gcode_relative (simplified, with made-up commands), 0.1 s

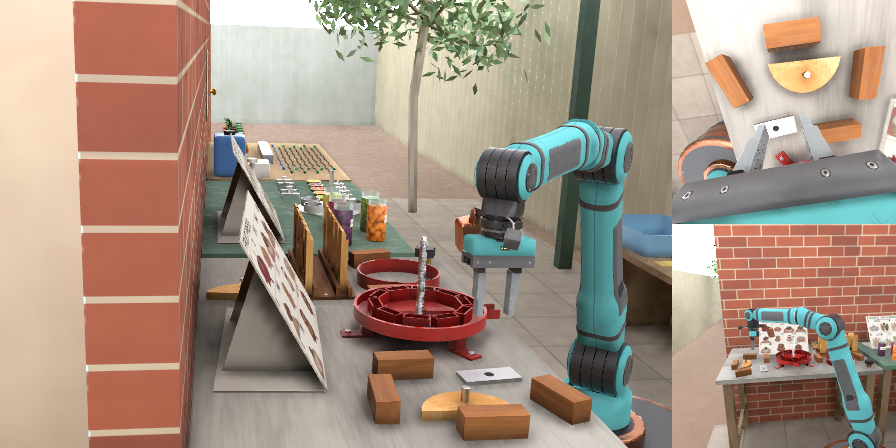R 615 535 158, 3 6 -100, 100 2 4, 44. Camera 1168 1720 594, -22 -95 -23, -98 22 4

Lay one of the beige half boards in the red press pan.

G91 G1 X11.3 Y10.7 Z-16.3 A0.6 B0.3 C-6.3 S44.9
